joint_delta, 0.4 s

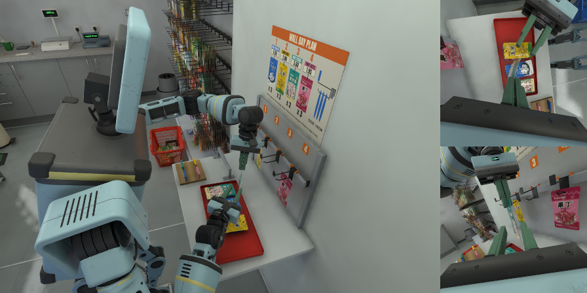R joints 29 38 -41 129 8 -16 -148, 439 -49 1012, 67 74 5, 74 -66 -9, 30. L joints 111 17 -83 80 105 -92 131, 495 21 1059, -18 -20 -96, -91 41 9, 2. Torso joints 464. Base. Camera 207 -622 1674, 24 77 -59, 96 -29 0

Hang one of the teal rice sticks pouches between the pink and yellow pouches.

R487420475497392470490500 L506550476526478545695498 T499 B500500500
